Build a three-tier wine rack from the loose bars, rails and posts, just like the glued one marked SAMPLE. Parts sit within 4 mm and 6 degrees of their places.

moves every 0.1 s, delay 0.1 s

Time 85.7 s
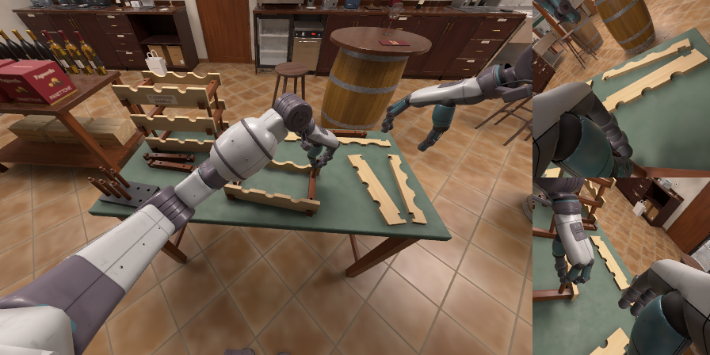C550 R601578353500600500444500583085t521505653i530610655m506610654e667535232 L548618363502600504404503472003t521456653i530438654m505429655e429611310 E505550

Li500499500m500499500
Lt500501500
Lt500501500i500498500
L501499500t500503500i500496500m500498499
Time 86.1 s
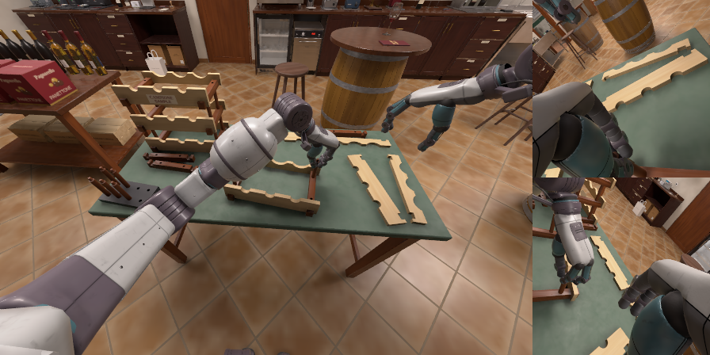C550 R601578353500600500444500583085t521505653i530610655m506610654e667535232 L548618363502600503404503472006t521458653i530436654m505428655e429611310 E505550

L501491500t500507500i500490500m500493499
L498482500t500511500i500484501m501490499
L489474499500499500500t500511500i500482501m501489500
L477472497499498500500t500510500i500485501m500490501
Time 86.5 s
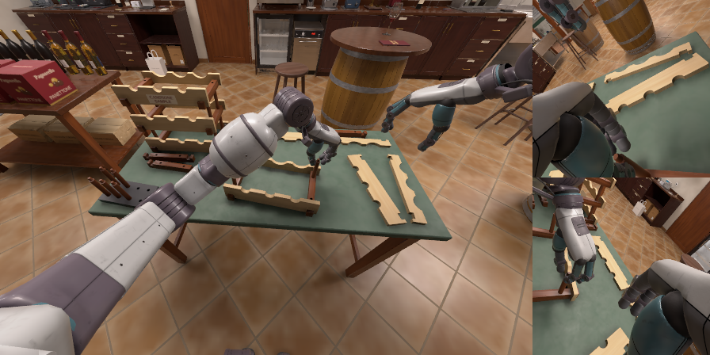C550 R601578353500600500444500583085t521505653i530610655m506610654e667535232 L546612363502600504404503472028t521468653i530421654m506418654e429608312 E505550

L463476495499496500500t500505500
L452484494499496500500t500502500m500497500
L447492493499496500500t500499500
L446496493499495501500
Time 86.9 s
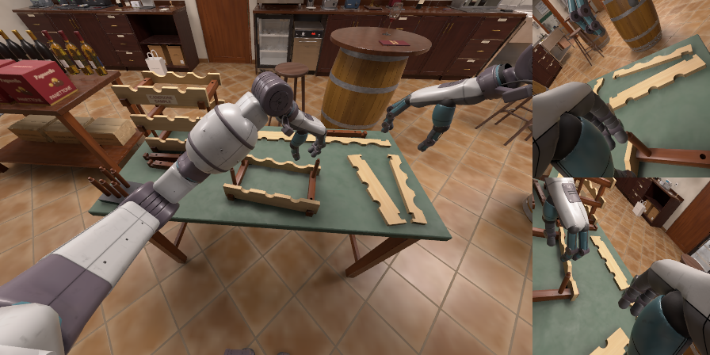C550 R601578353500600500444500583085t521505653i530610655m506610654e667535232 L525604360502600503406503466040t521473653i530413655m506412654e414608309 E505550

L446499493499495501500
L446499493499495501500
L446500493499495501500
L446499492499495500500
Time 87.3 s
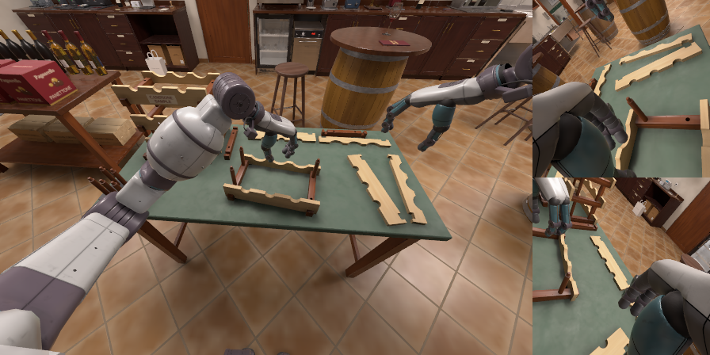C550 R601578353500600500444500583085t521505653i530610655m506610654e667535232 L502603357502600503409503459039t521472653i530413655m506412654e395608300 E505550

L446499493499495500500
L446499493499496501500
L446499493499496501500
L446498493499495501500
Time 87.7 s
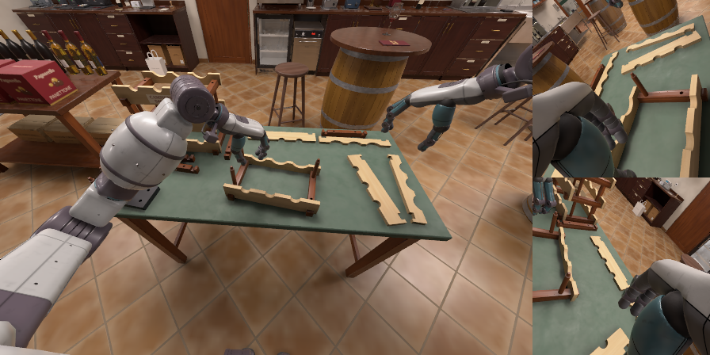C550 R601578353500600501444500583085t521505653i530610655m506610654e667535232 L482603355502600503412503453039t521472653i530413655m506412654e376605288 E505550

L446498493499495500500
L446498493499495500500
L447498493499495501500
L446498493499495501500
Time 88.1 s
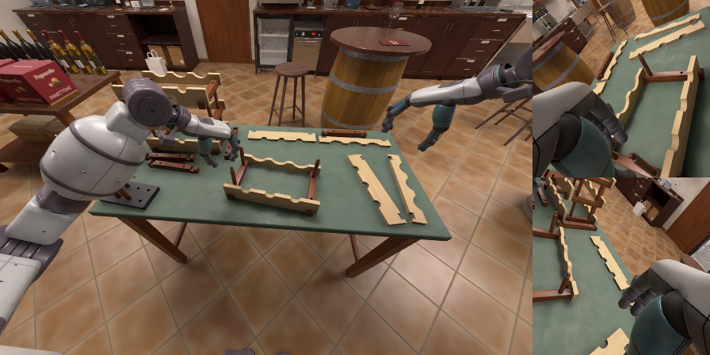C550 R601578353500600501444500583085t521505653i530610655m506610654e667535232 L456602351501600502416502446039t521472653i530413655m506412654e359599274 E505550

L446498493499496500500
L446498493499496500500
L447498493499495501500e470476462
L447497493499495501500e472474461
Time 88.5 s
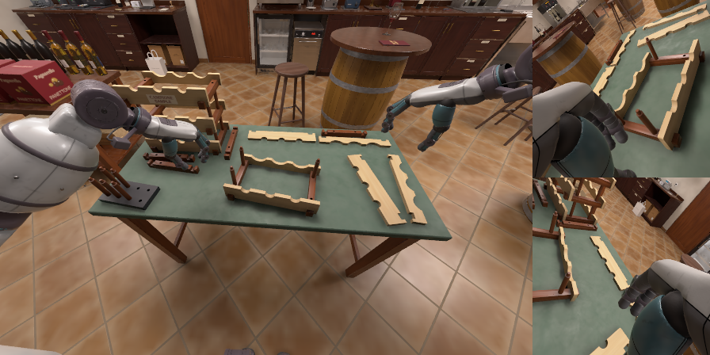C550 R601578353500600501444500583085t521505653i530610655m506610654e667535232 L433601348501600501420502440039t521472653i530413655m506412654e344589256 E505550

L446498493499495501500e474472460
L446498493499495501500e481481462
L447500492499495501500e488492464
L447501492499495501500e493498467
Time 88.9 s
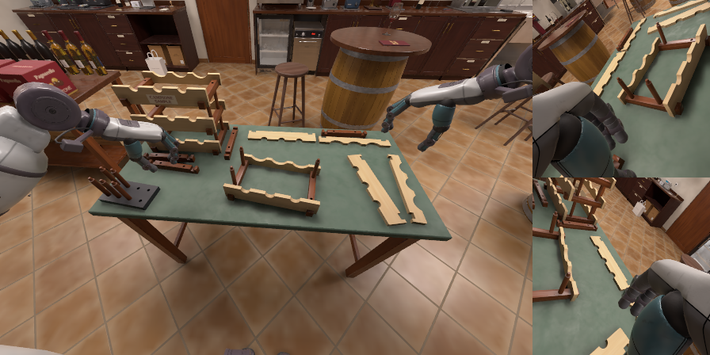C550 R601578353500600501444500583085t521505653i530610655m506610654e667535232 L413600346501600501424501435039t521472653i530413655m506412654e335581240 E505550

L446502493499495501500
L446503493499495501500
L446505493499495501500
L447508493499495501500
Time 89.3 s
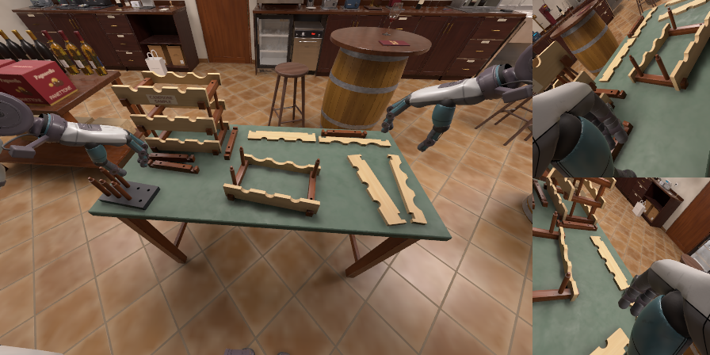C550 R601578353500600501444500583085t521505653i530610655m506610654e667535232 L390601343501600501429501430039t521472653i530413655m506412654e335585227 E505550

L453512493499496501500
L460516494499497501500
L474518497499498501500
L487518499499498501500
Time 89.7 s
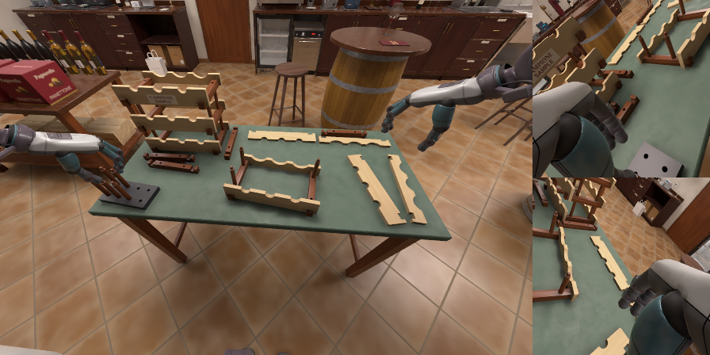C550 R601578353500600500444500583085t521505653i530610655m506610654e667535232 L373607341502600500432501427039t521472653i530413655m506412654e337591220 E505550

L496512499
hold
L500500500
hold
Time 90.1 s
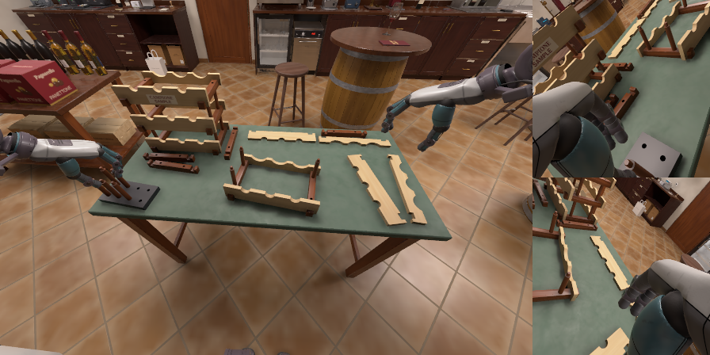C550 R601578353500600500444500583085t521505653i530610655m506610654e667535232 L372610341501600499433500426039t521472653i530413655m506412654e338592219 E505550

L500502500t500499500i500503500m500502500
L500507500t500495500i500506500m500505500
L500513500i500506500
L500516500t500496500i500506500m500505500
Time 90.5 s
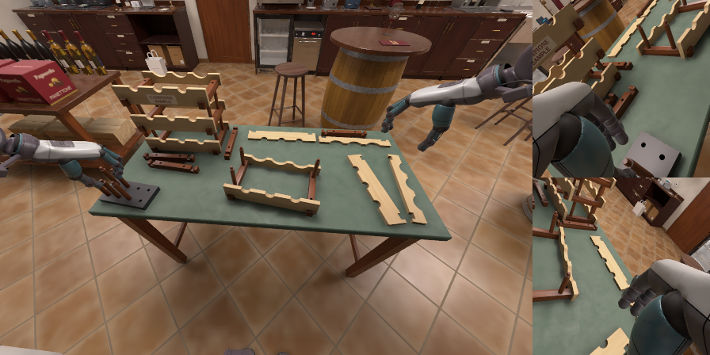C550 R601578353500600500444500583085t521505653i530610655m506610654e667535232 L372614341501600499433500426030t521468653i530418655m506417654e338593219 E505550

L500517500t500496500i500506500m500505500
L500517500i500506500m500505500
L500515500t500496500i500506500m500505500
L500509500t500496500i500506500m500505500
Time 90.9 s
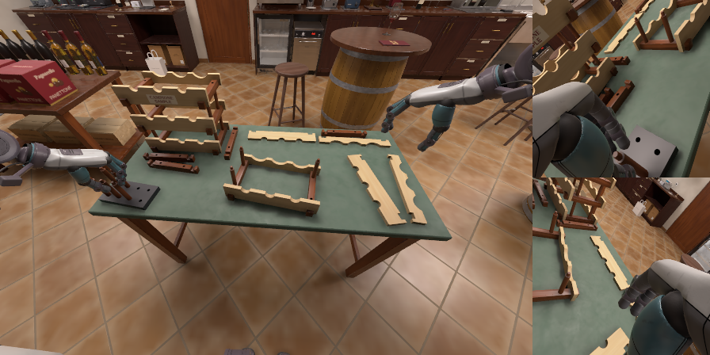C550 R601578353500600500444500583085t521505653i530610655m506610654e667535232 L372620341501600499433500426021t522464653i530425655m506422654e340596217 E505550

L500503500500500501500t500496500i500507500m500505500
Lt500496500i500507499m500505500
L501499500t500496500i500507499m500505500
Lt500496500m500505500
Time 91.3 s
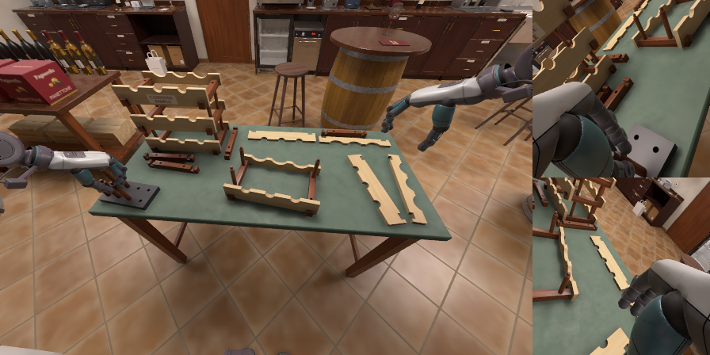C550 R601578353500600500444500583085t521505653i530610655m506610654e667535232 L372620341500600499433499426008t522459653i530434654m506429655e340596217 E505550

Lt500495500m500505500
Lt500497499m500501499
Lt500492497i500504498m500502498
Lt500487496i500507497m500504497
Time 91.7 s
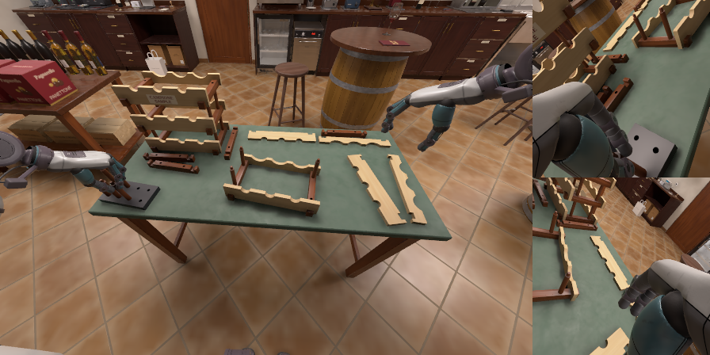C550 R601578353500600500444500583085t521505653i530610655m506610654e667535232 L372620341500600499433499426005t522458653i530436654m506429655e340596217 E505550

Li500507497
L500499500t500488496m501506497
L500495500m501507497
L500489500m501508497
